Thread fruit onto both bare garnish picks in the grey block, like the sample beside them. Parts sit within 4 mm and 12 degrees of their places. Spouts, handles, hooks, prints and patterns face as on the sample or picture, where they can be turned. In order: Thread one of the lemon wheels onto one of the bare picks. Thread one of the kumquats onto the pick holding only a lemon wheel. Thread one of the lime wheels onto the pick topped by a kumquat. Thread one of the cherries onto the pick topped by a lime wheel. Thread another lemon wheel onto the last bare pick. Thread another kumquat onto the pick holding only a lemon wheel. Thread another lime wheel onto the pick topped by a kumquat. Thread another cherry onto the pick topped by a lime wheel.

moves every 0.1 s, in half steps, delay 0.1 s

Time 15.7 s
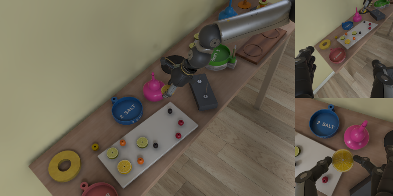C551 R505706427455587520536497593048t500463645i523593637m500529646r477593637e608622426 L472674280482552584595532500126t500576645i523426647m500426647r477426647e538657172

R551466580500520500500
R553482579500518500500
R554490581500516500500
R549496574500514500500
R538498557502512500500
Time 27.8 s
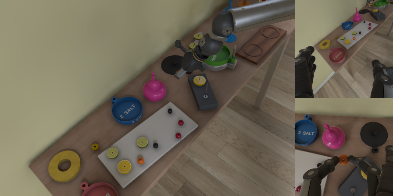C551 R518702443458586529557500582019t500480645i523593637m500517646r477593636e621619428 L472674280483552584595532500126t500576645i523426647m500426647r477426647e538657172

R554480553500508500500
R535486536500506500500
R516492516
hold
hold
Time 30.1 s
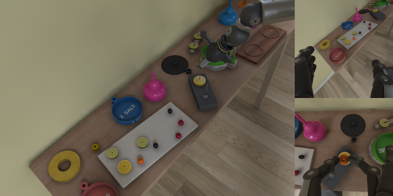C551 R540702451460586532562500579019t500480645i523593637m500517646r477593636e641619427 L472674280482552584595532500126t500576645i523426647m500426647r477426647e538657172

R504534499
R502546500
R502558498
R500560500
R500550500
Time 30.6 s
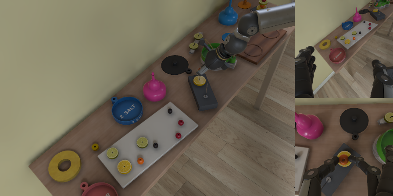C551 R540713451460586532562500578019t500480645i523593637m500517646r477593636e640623427 L472674280482552584595532500126t500576645i523426647m500426647r477426647e538657172

R502538498t500502499m500497499
R504520497t500501500m500499500
R502508498t500499500m500501500
hold
Rt500499500m500501500
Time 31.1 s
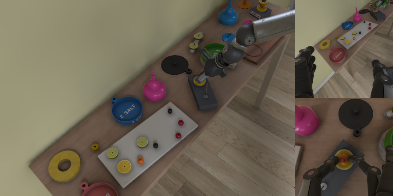C551 R540722451460586532562500579020t500480645i523593637m500518647r477593636e638626427 L472674280482552584595532500126t500576645i523426647m500426647r477426647e538657172

R502498500t500498500m500501500
Rt500496500m500503500
Rt500494500i500503498m500506500r500503498
Ri500506495r500506496
Rt500497500i500507494r500507495
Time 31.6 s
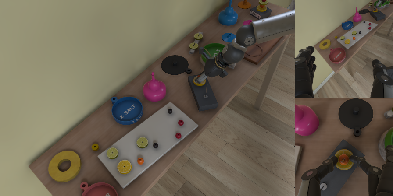C551 R540722451460586532562500579027t500476645i523594636m500521647r477594636e638626427 L472674280482552584595532500126t500576645i523426647m500426647r477426647e538657172

Ri500506495r500506495
R502494500
R502488500
R502476498i500501499
R502460498r500501499
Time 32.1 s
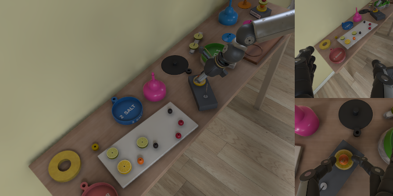C551 R540721451460586532562500579033t500474645i523602630m500525647r477602630e638626427 L472674280482552584595532500126t500576645i523426647m500426647r477426647e538657172

R499434496
R495414491t500498500m500501500e504466501
R478424471500494500500t500495500m500505500e488470504
R459446453502488502500t500492500m500508500e472478504
R445478437503486504500t500490500m500510500e458492506
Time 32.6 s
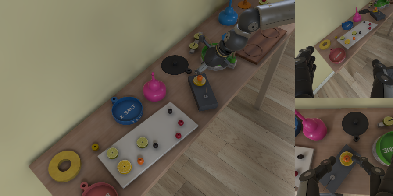C551 R538704448459586531560500580036t500472645i523602629m500526647r477602629e639619428 L472674280482552584595532500126t500576645i523426647m500426647r477426647e538657172

R435500426503484504500
R432512420503482504500
R431512421503482504500
R433512422503482504500
R435510424503482504500
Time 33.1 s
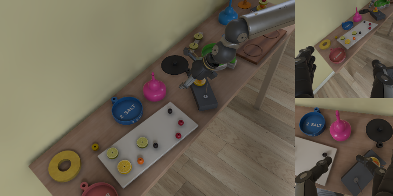C551 R520703429452584526547500588055t500463645i523602629m500536647r477602629e625620428 L471674280482552584595532500126t500576645i523426647m500426647r477426647e538657172

R432510420503482504500
R435512422503482504500
R432512420501482506500
R433510424501482506500e428510478
R435512424503482504500
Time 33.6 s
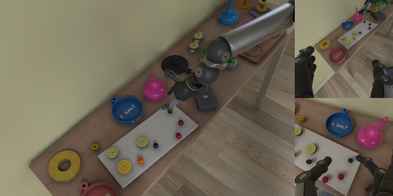C551 R501706407445581519532499595055t500462645i523602629m500536647r477602629e606624426 L471674280482552584595532500126t500576645i523426647m500426647r477426647e538657172

R435512424503482504500
R435514422503482504500
R435516426503484506500
R447536439503486504500
R464554457500490502500
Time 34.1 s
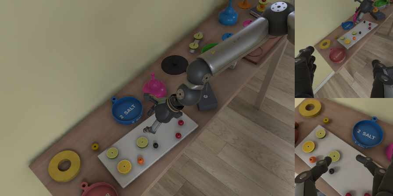C551 R482711386440579512516498599055t500462645i523602629m500536647r477602629e586628418 L471674280482552584595532500126t500576645i523426647m500426647r477426647e538657172

R483550476500494502500
R497540490
R502520500
hold
hold
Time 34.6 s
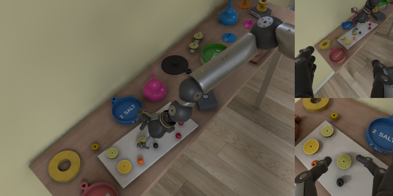C551 R476722380439578509511497599055t500462645i523602629m500536647r477602629e580635413 L472674280482552584595532500126t500576645i523426647m500426647r477426647e538657172

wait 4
R504498501
hold
R502498502
hold
R502500500
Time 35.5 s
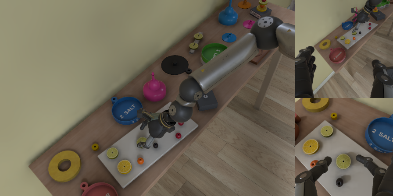C551 R476722380438578509511497599055t500462645i523602629m500536647r477602629e580635413 L471674280482552584595532500126t500576645i523426647m500426647r477426647e538657172

R504516497
R504534497
R504542499e493514491
R504540499t500502500m500498500e486502490
R502524500t500505500m500495500e487496492
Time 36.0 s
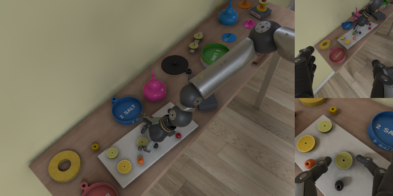C551 R477730380439578509511497599055t500462645i523602629m500536647r477602629e579637411 L471674280482552584595532500126t500576645i523426647m500426647r477426647e538657172

R502508500m500495500
R502500502t500505500m500495500
R504500501t500505500m500494500
Rt500505500m500494500
Rt500505500m500494500
